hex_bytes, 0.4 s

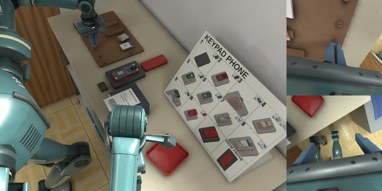R -27 621 248, 0 100 0, 21 0 -98, 110. L -219 799 893, 0 100 0, -87 0 -49, 5. Base. Camera 841, 0 80 60, 100 0 0

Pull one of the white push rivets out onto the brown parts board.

8008008008008008000008087FC870800800800FFF800800800
